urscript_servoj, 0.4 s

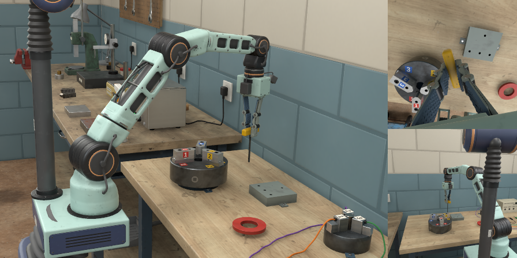R joints -11 35 9 62 -5 83 -6, 591 161 207, 0 0 -100, 43 -90 0, 16. Torso joints 293. Base. Camera -259 -1382 690, 37 89 -27, 93 -38 3
servoj([-0.1875, 0.6093, 0.1638, 1.0845, -0.0937, 1.4570, -0.1101])
rq_move(225)
set_torso([0.293])
set_base([0.000, 0.000, 0.0000])

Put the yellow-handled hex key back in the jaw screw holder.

servoj([-0.0136, 0.7399, 0.2825, 0.9634, -0.1965, 1.4608, -0.9503])
rq_move(255)
